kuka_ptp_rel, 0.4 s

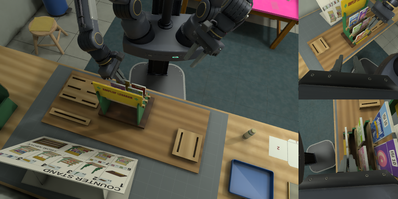R joints 24 17 18 112 4 46 95, 426 -194 138, 13 45 -88, 96 -27 0, 5. L joints 13 3 34 111 1 46 -40, 410 71 274, 30 -47 -83, -84 -54 0, 31. Torso joints 474. Base. Camera 914 -93 874, -48 2 -88, -4 100 5

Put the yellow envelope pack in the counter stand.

R: PTP_REL {A1 0.20, A2 1.23, A3 -0.34, A4 0.63, A5 -0.15, A6 -1.74, A7 -0.64}
R: GRIP(0.0)
